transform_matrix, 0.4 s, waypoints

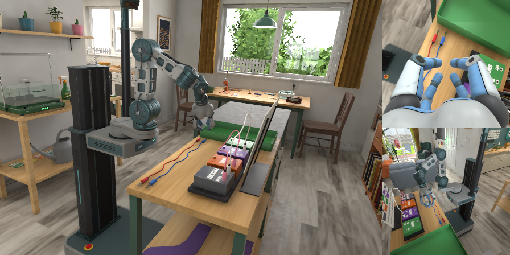R 434 180 142, -6 52 -85, 94 -26 -23, 34, tips 0 -26 157, 25 0 158, 0 26 157, -26 0 157. Base. Camera 899 -949 517, -41 86 -31, 89 45 6
matrix: 0.337 0.939 -0.065 0.434 0.816 -0.257 0.517 0.180 0.469 -0.227 -0.853 0.142; gripper: 0.034; thumb: 0.000 -0.026 0.157; index: 0.025 0.000 0.158; middle: 0.000 0.026 0.157; ring: -0.026 0.000 0.157
base: 0.000 0.000 0.000

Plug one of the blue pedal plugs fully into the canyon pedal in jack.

matrix: 0.615 0.780 -0.114 0.393 0.611 -0.380 0.695 0.287 0.499 -0.497 -0.710 0.079; index: 0.026 0.000 0.157
